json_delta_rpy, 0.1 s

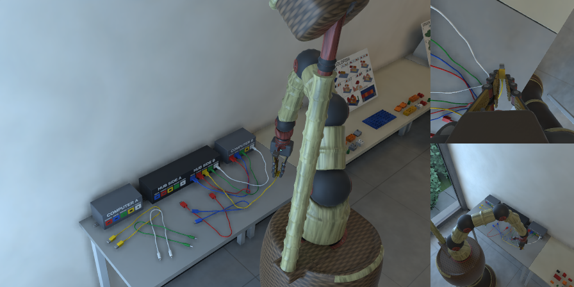R 507 -268 75, 0 0 -100, -84 -54 0, 14. Base. Camera -592 879 1423, 65 -46 -61, -57 -82 3

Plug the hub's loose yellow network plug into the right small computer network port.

{"arm": {"position": {"x": 11.6, "y": -1.6, "z": -0.3}, "rotation": {"roll": -0.5, "pitch": 0.1, "yaw": 4.3}, "grip": 0.06}}
